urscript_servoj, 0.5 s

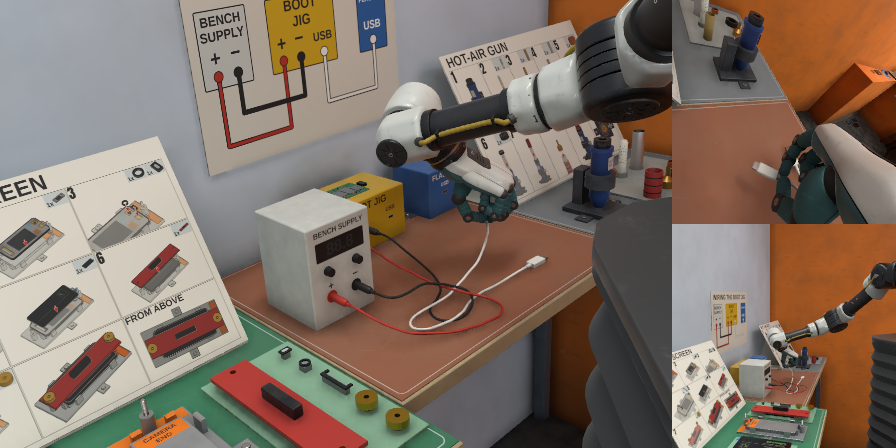R joints -1 54 62 39 -106 160, 164 -680 56, -1 -10 -99, -100 3 0, 0, tips 18 39 106, 21 53 109, 7 45 63, -10 43 56, -22 42 51. Torso joints 439. Base. Camera 252 340 514, 13 -91 -40, -99 -10 -9
servoj([-0.0160, 0.9463, 1.0806, 0.6882, -1.8487, 2.7983])
rq_move(255)
set_thumb([0.018, 0.039, 0.106])
set_index([0.021, 0.053, 0.109])
set_middle([0.007, 0.045, 0.063])
set_ring([-0.010, 0.043, 0.056])
set_little([-0.022, 0.042, 0.051])
set_torso([0.439])
set_base([0.000, 0.000, 0.0000])

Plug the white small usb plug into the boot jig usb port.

servoj([0.0677, 0.8912, 1.0892, 0.4227, -1.7892, 2.4597])
rq_move(253)
set_thumb([0.019, 0.045, 0.103])
set_index([0.021, 0.046, 0.104])
set_middle([0.006, 0.045, 0.063])
set_ring([-0.011, 0.043, 0.055])
set_little([-0.021, 0.041, 0.051])
set_base([0.000, 0.000, 0.0005])
